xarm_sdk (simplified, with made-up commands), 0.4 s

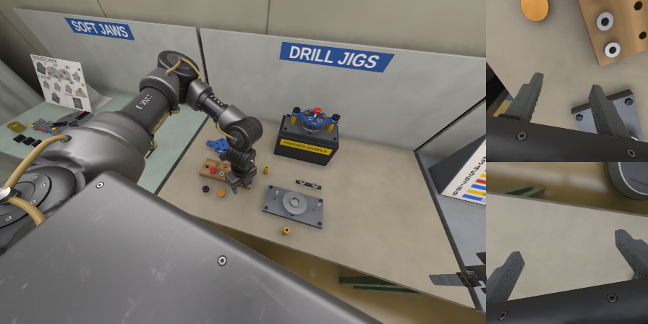R 361 -441 220, 0 0 -100, -51 86 0, 110. L 387 179 111, 0 0 -100, 90 -45 0, 56. Base. Head 27 54. Camera 115 33 708, 52 27 -81, 45 -89 0
right.set_servo_cartesian([361.0, -440.7, 219.7, -179.9, -0.1, -149.1])
right.set_gripper_position(850)
left.set_servo_cartesian([387.3, 179.0, 111.2, 179.8, -0.3, 63.6])
left.set_gripper_position(433)
base.move(0.0, 0.0, 0.0)
head.move(27.0, 54.0)

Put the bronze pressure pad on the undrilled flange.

right.set_servo_cartesian([361.0, -440.8, 219.6, -179.8, -0.1, -149.1])
left.set_servo_cartesian([361.3, 266.1, 79.5, 180.0, -0.4, 63.6])
